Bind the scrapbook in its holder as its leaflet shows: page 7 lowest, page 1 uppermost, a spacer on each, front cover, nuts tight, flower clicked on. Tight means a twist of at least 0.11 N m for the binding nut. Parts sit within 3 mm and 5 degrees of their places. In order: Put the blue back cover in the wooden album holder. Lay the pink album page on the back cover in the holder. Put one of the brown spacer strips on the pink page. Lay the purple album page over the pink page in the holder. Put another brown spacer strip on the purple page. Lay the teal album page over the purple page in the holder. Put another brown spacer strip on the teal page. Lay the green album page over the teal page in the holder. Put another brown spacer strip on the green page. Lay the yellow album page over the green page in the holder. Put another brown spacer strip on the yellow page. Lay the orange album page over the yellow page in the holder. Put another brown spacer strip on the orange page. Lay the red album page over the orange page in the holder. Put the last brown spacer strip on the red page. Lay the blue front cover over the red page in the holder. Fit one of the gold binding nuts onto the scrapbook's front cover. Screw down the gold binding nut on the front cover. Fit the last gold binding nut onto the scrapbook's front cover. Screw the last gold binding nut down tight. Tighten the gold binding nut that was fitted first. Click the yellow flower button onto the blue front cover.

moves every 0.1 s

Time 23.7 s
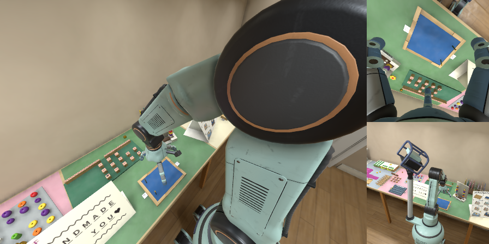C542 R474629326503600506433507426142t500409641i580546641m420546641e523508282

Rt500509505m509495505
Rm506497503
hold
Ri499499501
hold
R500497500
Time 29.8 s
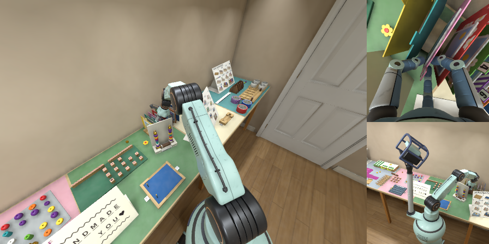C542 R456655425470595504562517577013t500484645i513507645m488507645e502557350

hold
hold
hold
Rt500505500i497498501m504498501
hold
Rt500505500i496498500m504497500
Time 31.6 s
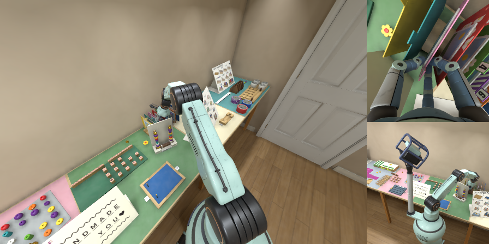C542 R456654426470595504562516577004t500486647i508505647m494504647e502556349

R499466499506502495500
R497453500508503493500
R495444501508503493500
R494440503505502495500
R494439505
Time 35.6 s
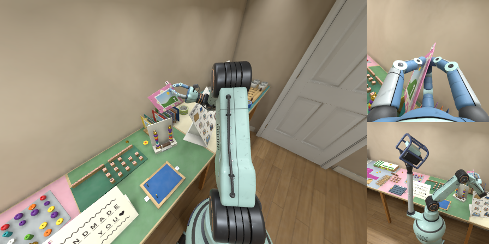C542 R483578407405471511507513599001t500488646i507503646m496503646e533535340

R504508454473493502500
R501522454472493499500
R498535459473494497500
R497545462474494495500
R496550466476494493500
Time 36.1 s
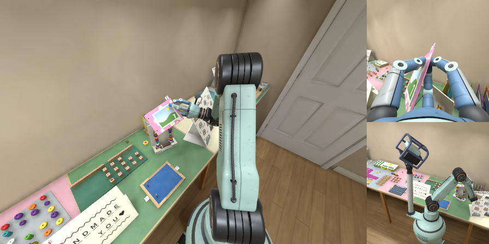C542 R484591384403479515499559581001t500488646i506503646m496503646e534529334

R497552467477495491500
R497552468479496491500
R498552468480496491500
R499551467481497491500
R500549466482497491500
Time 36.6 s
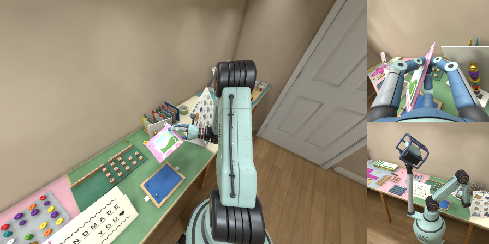C542 R482620366401499513506585552001t500488646i507503646m496503646e536536341

R500547463482497491500
R500545464483497491500
R500543469486498492500
R501539477490498494500
R501529487494498497500
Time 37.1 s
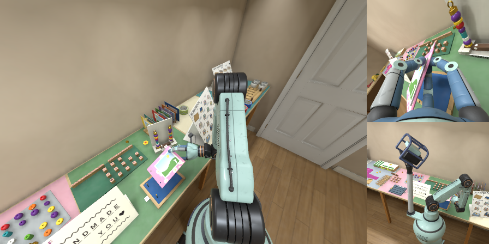C542 R482644349401515507516595528001t500488646i507503646m496504646e538548351

R500519495
R500510499
hold
hold
hold
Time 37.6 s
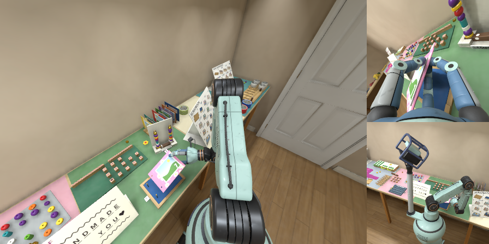C542 R483649348401516506517595526001t500488646i507503646m496504646e538553354

hold
hold
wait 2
R497500498499500499500
R493502496498500499500
R488504492497499498500
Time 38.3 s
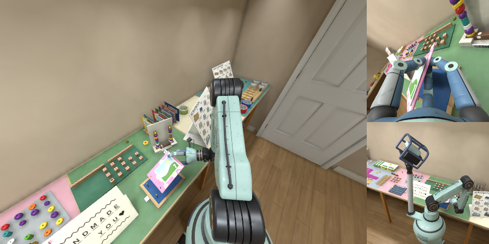C542 R481649347402517505518595525001t500488646i507503646m496504646e537553354

R484507489496499497500
R485508489497499497500
R488508491497499498500
R493506495
R498505498499500499500
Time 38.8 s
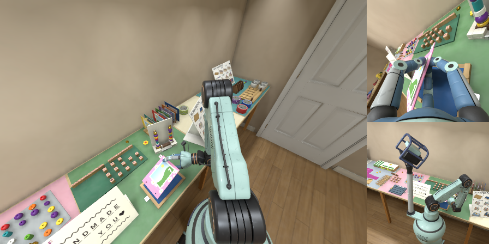C542 R475654342402521503521596520001t500488646i507503646m496504646e530555355

hold
hold
hold
R500502499
R500504499
R500506499
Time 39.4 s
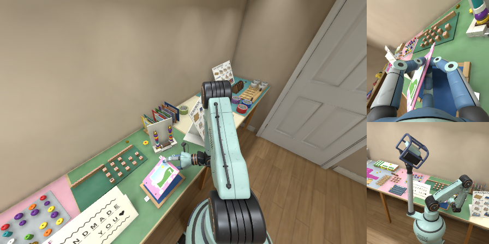C542 R475655342402522503522596520001t500488646i507503646m496504646e529556355

R500506500
R500506500
R500507500
R500510500
R500512499
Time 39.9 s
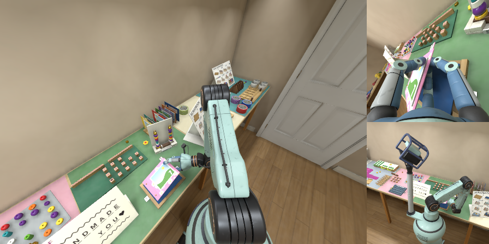C542 R475659342402522503522596520001t500488646i507503646m496503646e529560358

R500511499
R500509500
hold
R500502500
hold
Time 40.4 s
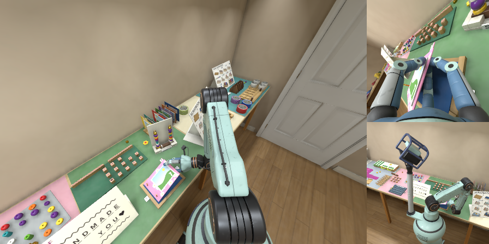C542 R475663342402522502522596520001t500488646i507503646m496504646e530565360

hold
R501500501500499497500t500512494i486492491m514491490
R501500501501497494500t500504498i495497497m505497497
R501501501501495491500t500499500i501500500m499500500
R502502502500493488500t500497500i503501500m497501500
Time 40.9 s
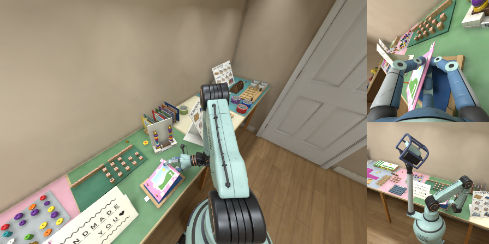C542 R475664342405532497530593522004t500486647i508504647m494505647e529560357

R503504501500489485500t500495500i504502500m496502500
R504506500499485483500t500489499i510506500m486507499
R505509499498480481500t500491499m486507499
R506511499498476480500t500498500m491504500
R506512500499476482500
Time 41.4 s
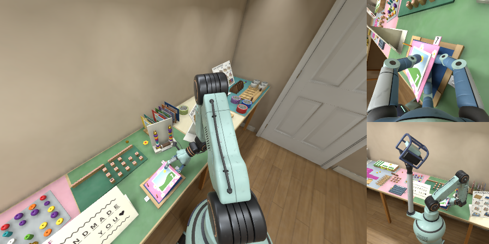C542 R479669341426559467548580535028t500477646i518510647m481511646e522547349

R505512500500478485500
R505512499500480488500
R504510499500483492500
R505508501500487495500
R506504504501492496500
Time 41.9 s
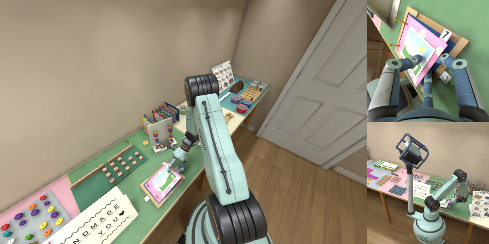C542 R482675340450569448548572550027t500479647i519510647m481511646e514548348

R507498506501496498500
R506492506
R504482505
R502475503
R502477501
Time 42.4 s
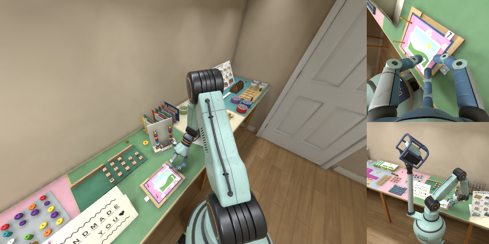C542 R485668343452570447548571552027t500479647i518510647m481511646e516543345

R501484500
R500492500499500500500
R500497501
hold
hold
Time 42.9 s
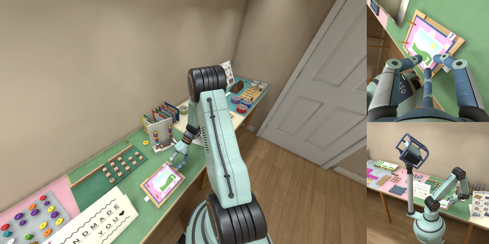C542 R485663343452570447548571552027t500479647i518510647m481511646e516539342

R493494496500497500500t500499500i501501500
R485486491500492501500
R475475484500487501500
R466466477499482501500
R462463470499478500500
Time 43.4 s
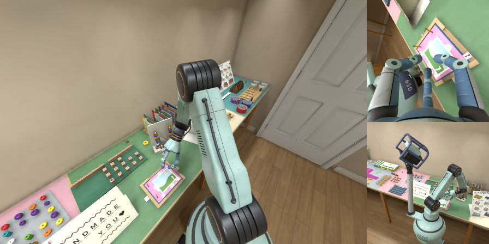C542 R473651334465570437534572561029t500478647i519511647m481511646e509533334

R461463465500477499500
R462464462500477498500
R463466459501477497500
R463469457502477497500
R462472455503477497500
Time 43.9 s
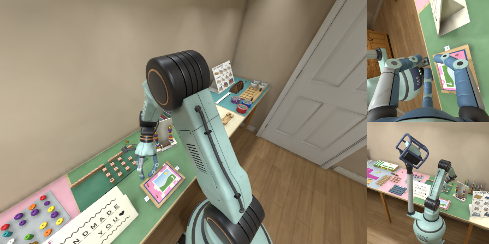C542 R454633313498573432508568573029t500478647i519511647m481511646e497524314

R462477452505477497500
R461481451507478497500
R461485450508481498500
R461490450508482499500
R461495448508483501500
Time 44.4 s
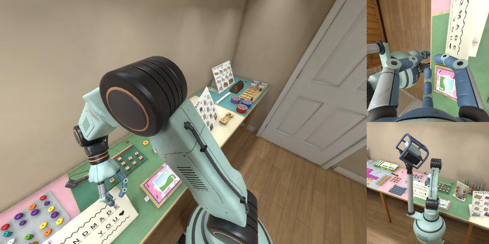C542 R434625286526582449481556580029t500478647i519511647m481511646e486523296

R461499448509485502500
R462503448509487503500
R463506447508488504500
R464510447508490505500
R465513448508491506500
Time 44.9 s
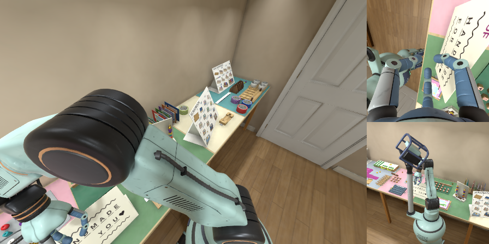C542 R414629258531591471459540582029t500478647i519511647m481511646e473529280

R467516448507491507500
R469519448507492507500
R471521448506493508500
R472523448505493508500
R473526449505493509500
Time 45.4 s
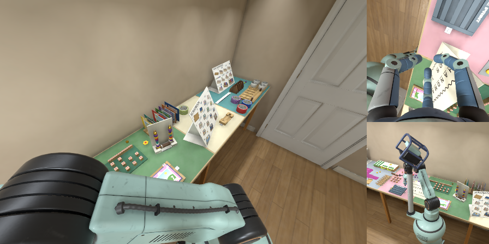C542 R400638233523596485444526578029t500478647i519511647m481511646e461541262

R475529449505493509500
R477531449505494510500
R478533450504494510500
R480534453504494510500
R483534457503495510500
